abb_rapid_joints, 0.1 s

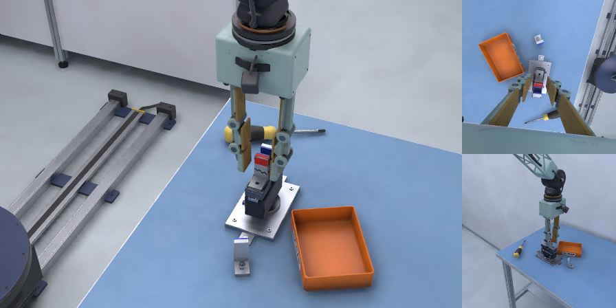R joints 2 50 78 0 52 -92, 955 -26 131, 0 0 -100, -100 0 0, 44. Torso joints 166. Camera 1259 -827 881, -31 69 -65, 92 40 -1
MoveAbsJ [1.6,50.2,78.1,0.0,51.7,-91.5], vmax, fine, tool0;
g_MoveTo 44.2;
Set_torso [166.2];

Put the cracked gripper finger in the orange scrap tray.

MoveAbsJ [1.6,50.1,78.2,0.0,51.5,-91.5], vmax, fine, tool0;
g_MoveTo 4.2;
